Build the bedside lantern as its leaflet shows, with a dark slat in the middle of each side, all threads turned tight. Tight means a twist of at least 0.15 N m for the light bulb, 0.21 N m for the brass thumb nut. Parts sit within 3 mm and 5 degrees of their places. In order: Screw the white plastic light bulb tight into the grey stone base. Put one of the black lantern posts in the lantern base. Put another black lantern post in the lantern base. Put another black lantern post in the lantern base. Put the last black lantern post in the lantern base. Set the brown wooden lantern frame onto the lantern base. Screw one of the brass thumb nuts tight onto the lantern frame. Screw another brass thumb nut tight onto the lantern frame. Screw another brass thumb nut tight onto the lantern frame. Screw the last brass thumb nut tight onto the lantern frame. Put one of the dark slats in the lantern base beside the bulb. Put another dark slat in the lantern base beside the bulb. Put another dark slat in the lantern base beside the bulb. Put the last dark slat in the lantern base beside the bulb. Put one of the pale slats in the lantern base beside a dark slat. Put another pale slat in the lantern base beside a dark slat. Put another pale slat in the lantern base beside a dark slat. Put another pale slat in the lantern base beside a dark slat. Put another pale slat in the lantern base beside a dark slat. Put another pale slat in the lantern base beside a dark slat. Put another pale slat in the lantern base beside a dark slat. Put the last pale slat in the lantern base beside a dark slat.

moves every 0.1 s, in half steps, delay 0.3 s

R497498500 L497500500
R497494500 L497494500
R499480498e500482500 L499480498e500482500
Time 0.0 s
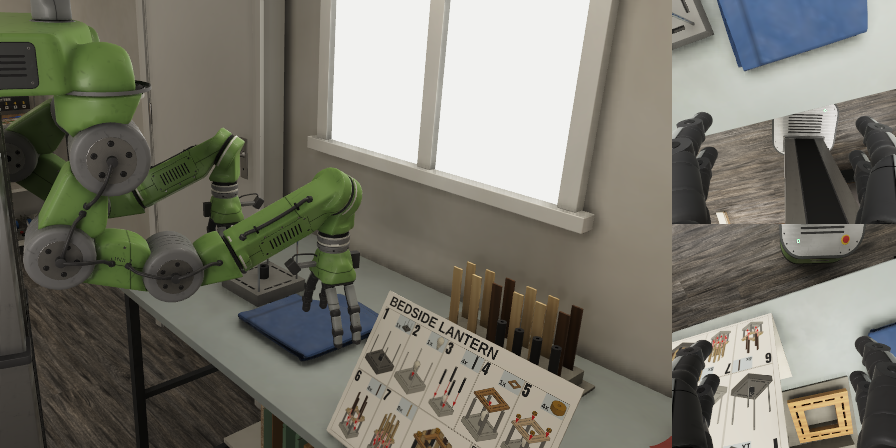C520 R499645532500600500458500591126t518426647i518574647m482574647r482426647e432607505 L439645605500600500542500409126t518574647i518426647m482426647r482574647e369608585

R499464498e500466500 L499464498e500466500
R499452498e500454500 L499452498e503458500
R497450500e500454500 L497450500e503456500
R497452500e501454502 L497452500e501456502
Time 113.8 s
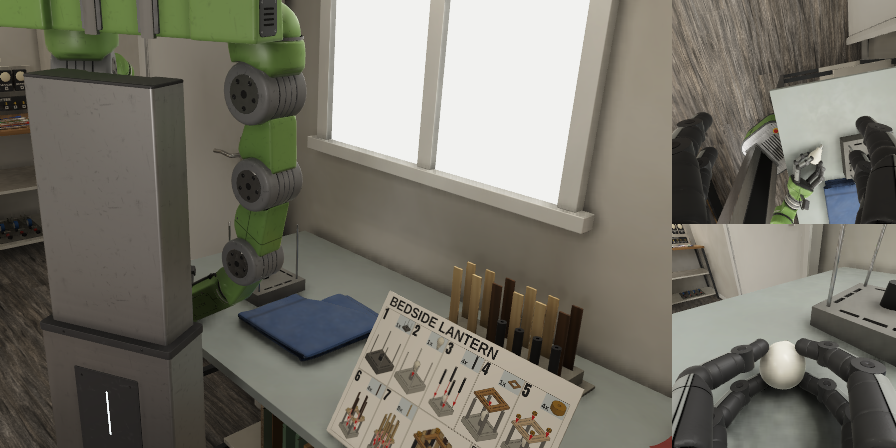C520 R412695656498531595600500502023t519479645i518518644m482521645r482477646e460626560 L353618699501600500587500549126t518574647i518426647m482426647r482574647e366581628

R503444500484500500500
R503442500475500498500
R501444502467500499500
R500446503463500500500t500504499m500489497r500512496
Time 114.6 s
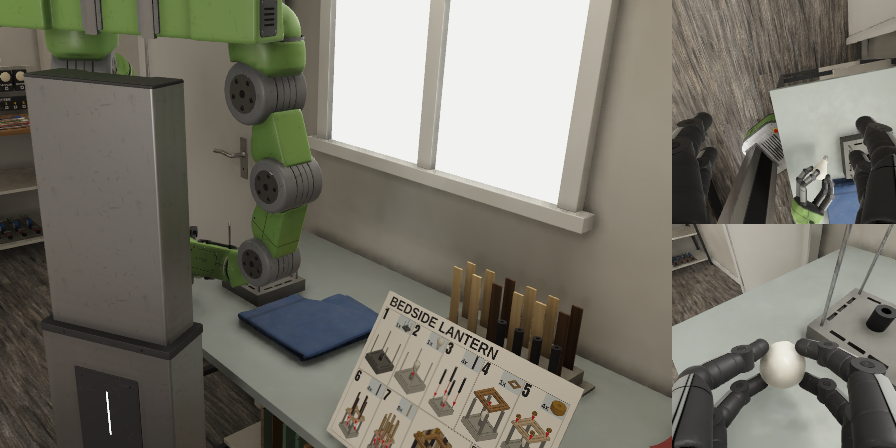C520 R412674656498560580600500502023t519479645i518518644m482521646r482477646e468623554 L353618699501600500587500549126t518574647i518426647m482426647r482574647e366581628

R508440506463498497500
R509438508462500498500i500489496
R511438509462500498500
R512438508462500498500
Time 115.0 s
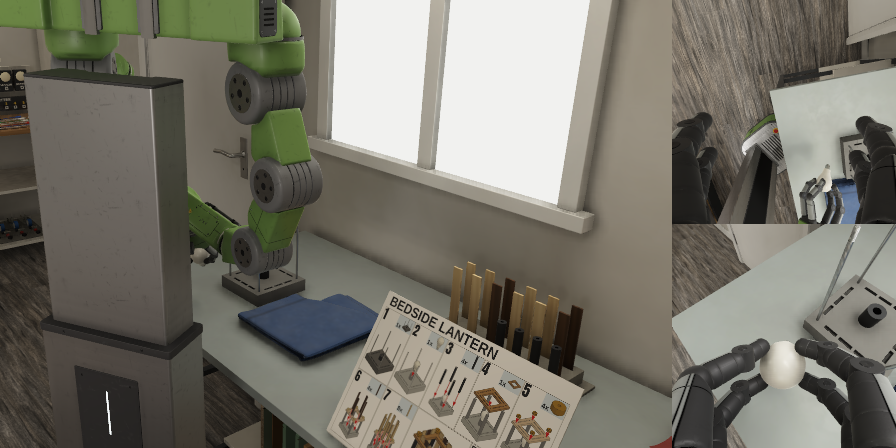C520 R413665657499577563600500502022t519480645i518518645m482520645r482477646e464620558 L353618699501600500587500549126t518574647i518426647m482426647r482574647e366581628

R513436510462502498500
R513436510461502497500
R513438510461500497500
R512440508463500497500
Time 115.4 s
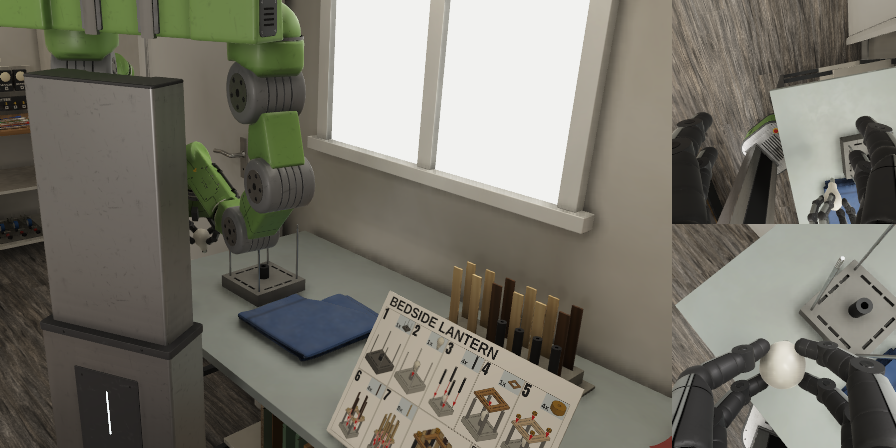C520 R415650659498593536600501503022t519480645i518518645m482520645r482477645e456611573 L353618699501600500587500549126t518574647i518426647m482426647r482574647e366581628

R512442508466502497500
R511454507472502498500
R507468505480500498500t499505499i501492497m501488496r501514496
R504482499490500498500t499502499i501495498m501491497r501511497
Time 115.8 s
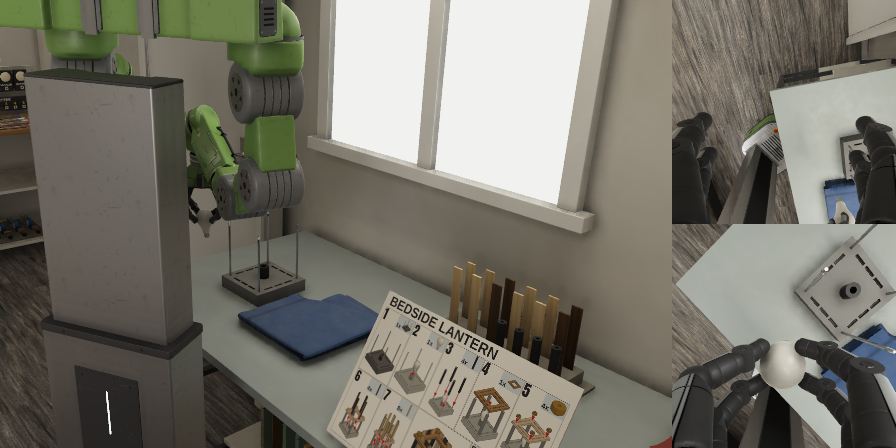C520 R417639660499599513600501503022t519480645i518518645m482520645r482477645e451602584 L353618699501600500587500549126t518574647i518426647m482426647r482574647e366581628

hold
Ri501495498m501491497r501511497
Rt500504499m501491497r501511497
R506500500r501511497
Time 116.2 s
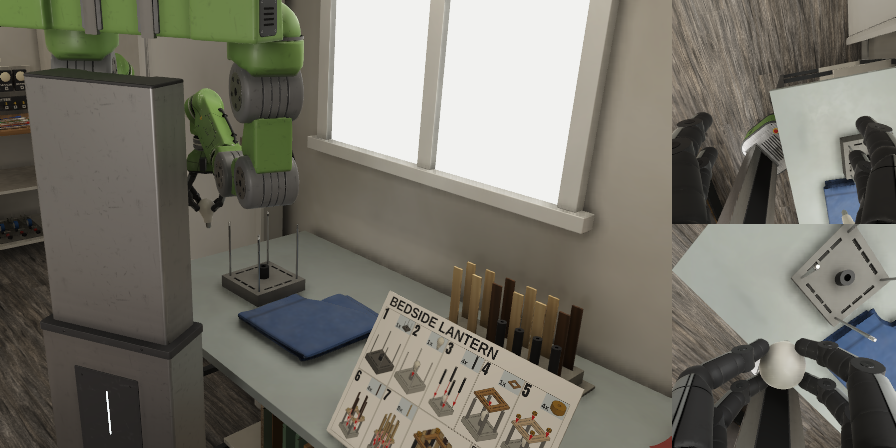C520 R418633661500600500600500502023t519479645i518518645m482521645r482477646e449592593 L353618699501600500587500549126t518574647i518426647m482426647r482574647e366581628

R522500513500492503500r501511497
R545498528501484504500m501490497r501511497
R568496542501480504500m501490497r501511497
R581498552502476506500m501490497r501511497
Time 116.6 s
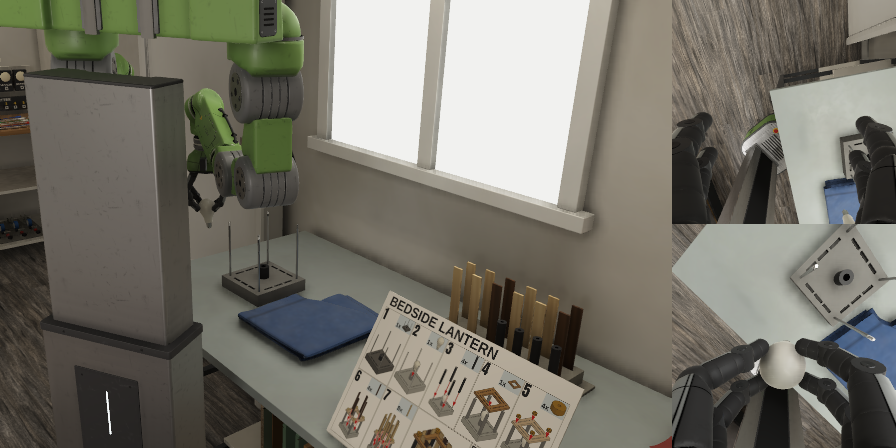C520 R419633661500600500600500503023t519479645i518518644m482521645r482477646e449592593 L353618699501600500587500549126t518574647i518426647m482426647r482574647e366581628

R587498555502472506500m501490497r501511497
R585498553502472506500i501493498m501489497r501512496
R582504553502472506500i501493498m501489497r501512496
R577518547501474504500i501493498m501489496r501512496
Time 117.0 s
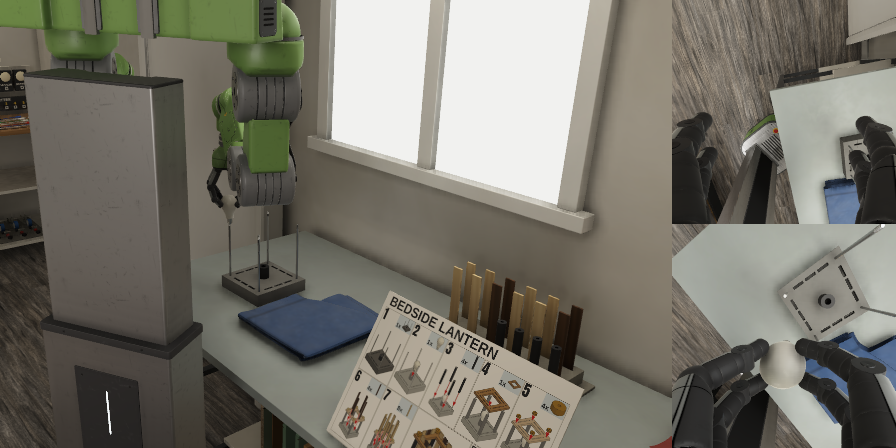C520 R436633673495600500597505523023t519479645i518518644m482521645r482477646e456589600 L353618699501600500587500549126t518574647i518426647m482426647r482574647e366581628

R554546533501482502500t499505498i501492497m501487495r501514495
R530572516501492502500t499507498i501490497m501485495r501516495
R511586504t500508497i501489496m501485494r501517494
R502586499503500500500i501489496m501485494r501517494
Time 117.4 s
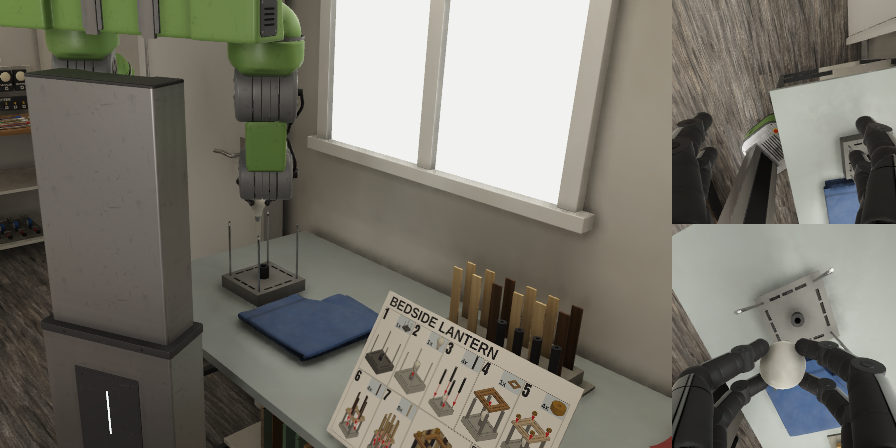C520 R450636683492600499592508539023t519479645i518518644m482521645r482477646e461587606 L353618699501600500587500549126t518574647i518426647m482426647r482574647e366581628

R498578494i501489496m501485494r501517494
R498564494i501489496r501517494
R499550496t499507498i501489496m501485495r501517494
R500540497
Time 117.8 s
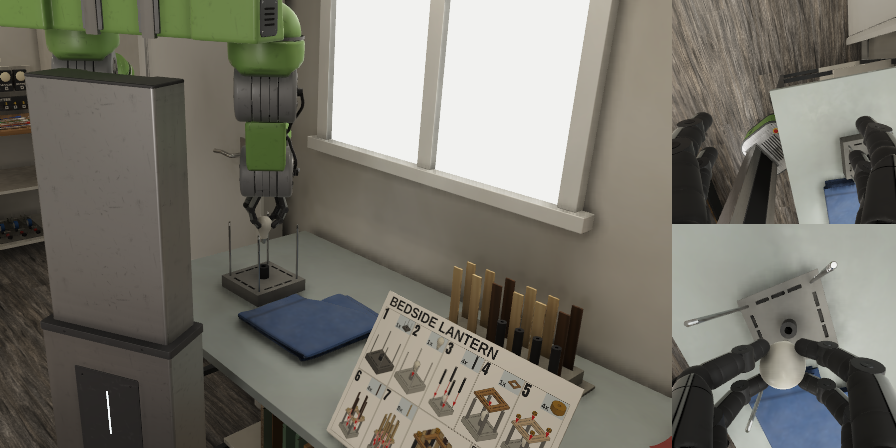C520 R453654684491600499591509541022t519480645i518518644m482520645r482477645e463593608 L353618699501600500587500549126t518574647i518426647m482426647r482574647e366581628

R500532497t499505499i501492498m501488496r501514496
R502528496t500503499i501495499m501491497r501511497
R502516496i501495499m501491497r501511497
Ri501494498m501491497r501511497
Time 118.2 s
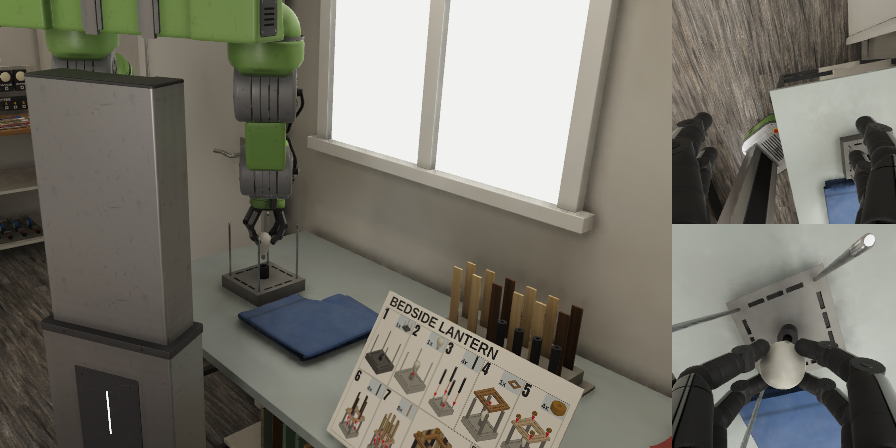C520 R452666684491600499591508541022t519480645i518518644m482520645r482477645e463598607 L353618699501600500587500549126t518574647i518426647m482426647r482574647e366581628

R502498499i501494498m501490497r501511497
Rt499503499i501494498m501490497r501511497
Ri501494498m501490497r501511497
R500500497i501494498m501490497r501511497
R500504497i501494498m501490497r501511497
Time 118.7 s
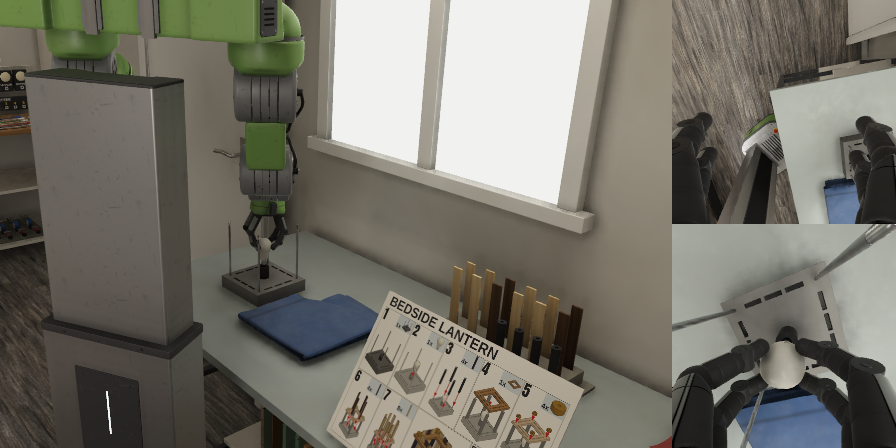C520 R452668684491600500591508541023t519480645i518518645m482521645r482477646e463599607 L353618699501600500587500549126t518574647i518426647m482426647r482574647e366581628

R502506499i501494498m501490497r501511497
R502506499i501494498m501490497r501511497
R500504497i501494498m501490497r501511497
R500506497
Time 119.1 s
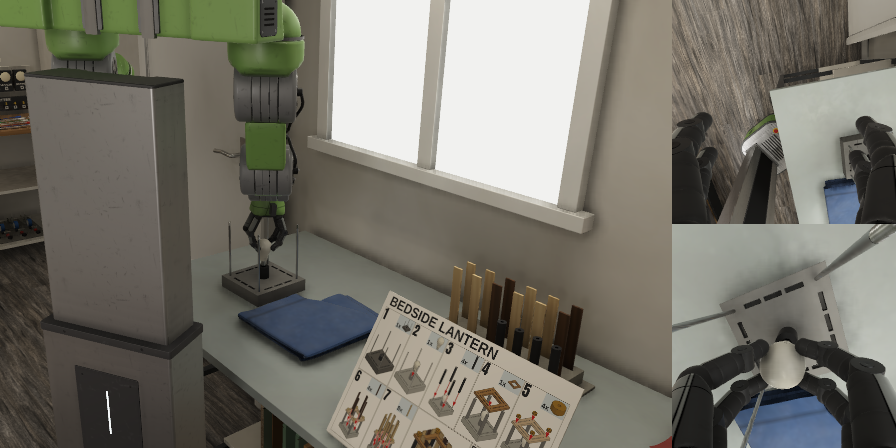C520 R452669684491600500591508541023t518479645i518518645m482521645r482477646e463599607 L353618699501600500587500549126t518574647i518426647m482426647r482574647e366581628

R500506497
R502506496
hold
hold
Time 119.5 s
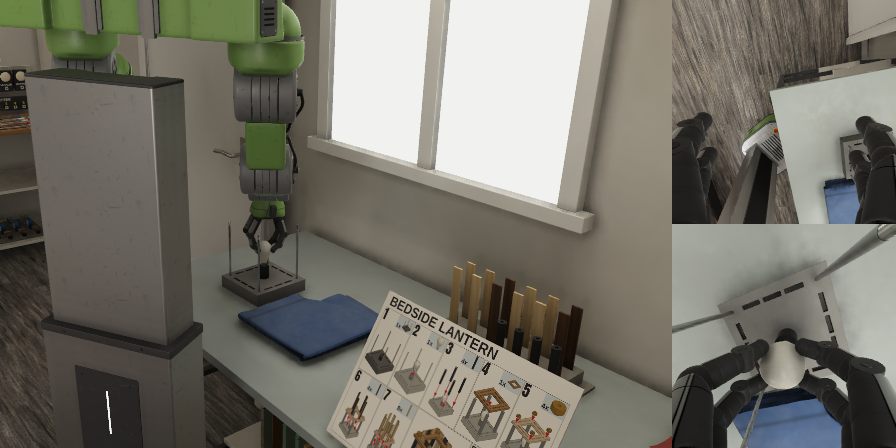C520 R452670685491600500591508541023t518479645i518518645m482521645r482477646e463599608 L353618699501600500587500549126t518574647i518426647m482426647r482574647e366581628

hold
R502500499
R502504499500502500500
R502504499500514500500t500504499i501494498m501489497r501512496
R500504497500532500500t500506498i501492497m501487496r501515495
R502504496500556500500t500507498i501490497m501485495r501516495
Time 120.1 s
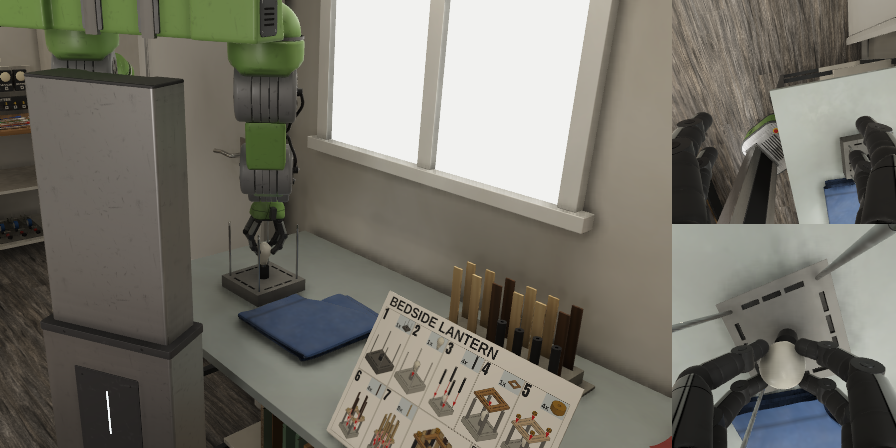C520 R452671684491600500591508541023t518479645i518518645m482521645r482477646e463600608 L353618699501600500587500549126t518574647i518426647m482426647r482574647e366581628

R502504496500574500500t500508497i501489496m501484494r501517494
R502504496500582500500i501489496m501484494r501517494
R502504496500584500500i501490496m501485494r501517494
R502504496500586500500i501490497m501485495r501517495
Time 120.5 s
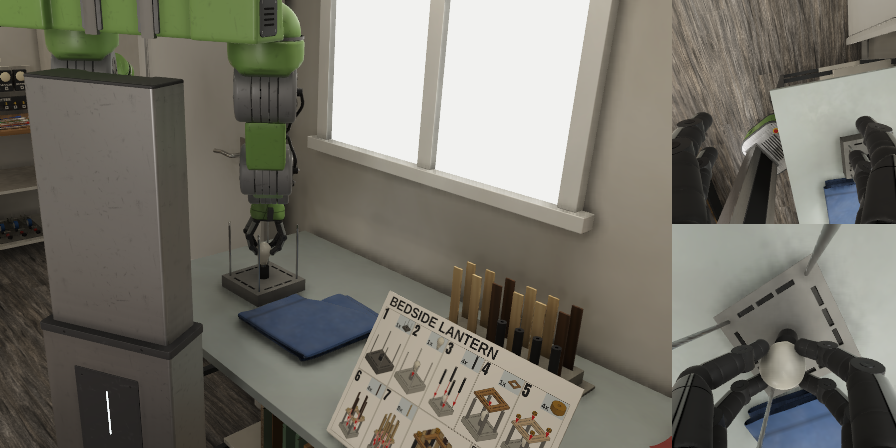C520 R452671684491600502599508511022t518480645i518517644m482520645r482477646e463602605 L353618699501600500587500549126t518574647i518426647m482426647r482574647e366581628

R500504497500586500500i501489497m501485495r501517495
R499504496500584500500
R499504496500584500500
R499504496500584500500
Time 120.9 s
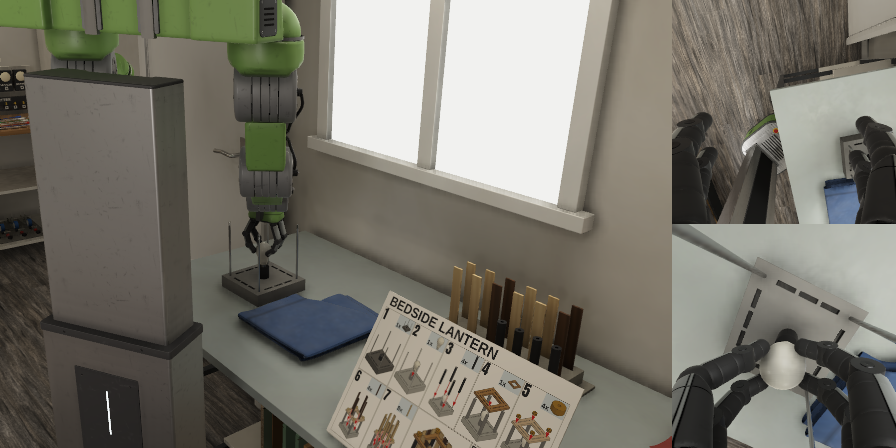C520 R453672684495600507587508451022t519480645i518518644m482521645r482478645e462605602 L353618699501600500587500549126t518574647i518426647m482426647r482574647e366581628

R499504496500584500500
R499504496498586501500
R497504497498586501500
R497504497500584500500
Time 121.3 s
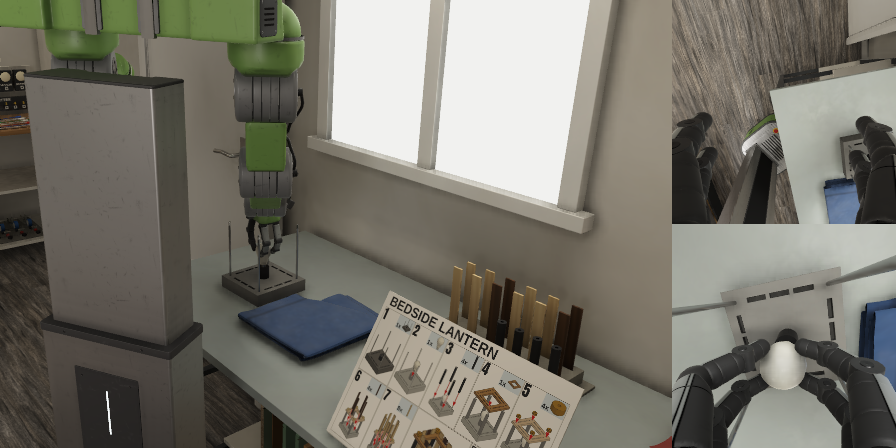C520 R452672684500600509542508410022t519480645i518518645m482521645r482478645e461607601 L353618699501600500587500549126t518574647i518426647m482426647r482574647e366581628

R497504497500584500500
R499504498501584502500
R499504498501584502500t499506498i501488496m501484495r501516495
R499504498500586500500
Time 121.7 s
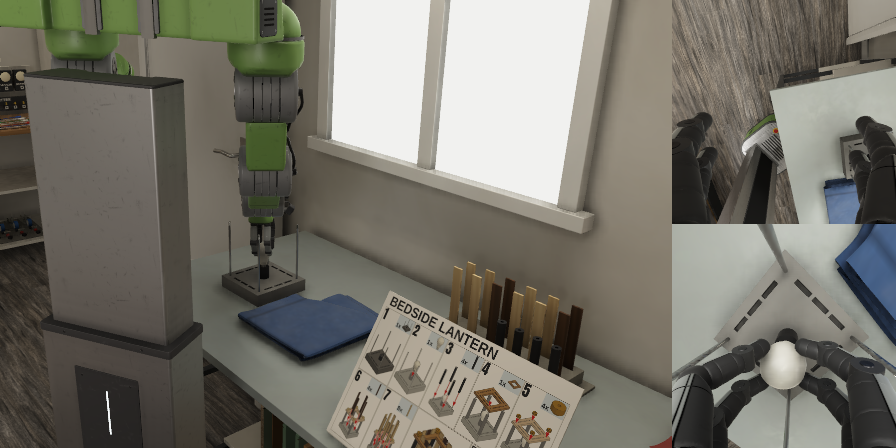C520 R452672683505600507481508402022t519480645i518518645m482521645r482478645e460607603 L353618699501600500587500549126t518574647i518426647m482426647r482574647e366581628

R497504500498584501500
R497504500498584501500
R498504501500584500500i501489496m501485494r501516494
R498504501500584500500
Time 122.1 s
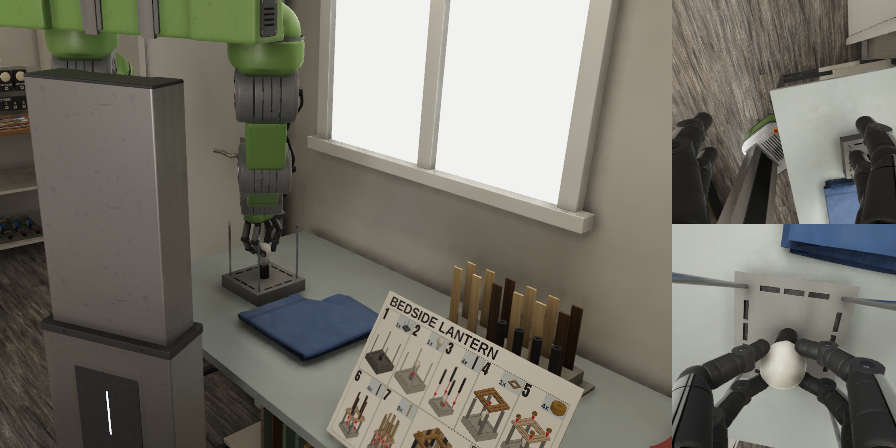C520 R452672683508600504432508427022t518480645i518518644m482520645r482478646e459606604 L353618699501600500587500549126t518574647i518426647m482426647r482574647e366581628

R500504500500586500500
R500504500500586500500
R500504500501584502500
R501504502501584502500i501490497m501486495r501517494
